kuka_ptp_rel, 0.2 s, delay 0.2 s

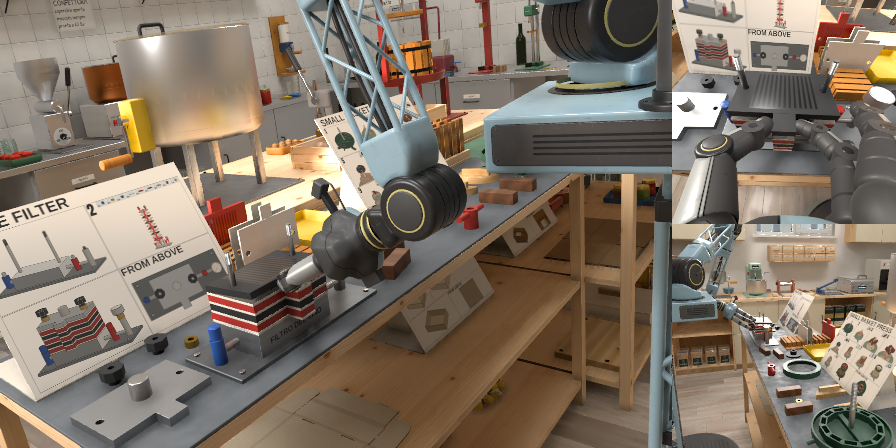R joints -46 55 25 135 70 -81 90, 438 352 121, 86 -12 -50, -14 -99 0, 25, tips 0 -25 175, 30 95 176, 0 23 177, -30 95 176. Torso joints 659. Base. Camera -110 1036 472, 54 -79 -30, -84 -52 -13

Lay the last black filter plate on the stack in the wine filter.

PTP_REL {A1 0.07, A2 0.03, A3 -0.09, A4 -0.05, A5 -0.13, A6 0.06, A7 -0.03}
GRIP(10.8)
SET_thumb({thumb_x 0.0, thumb_y -2.5, thumb_z 0.7})
SET_middle({middle_x 0.0, middle_y 3.7, middle_z 2.2})
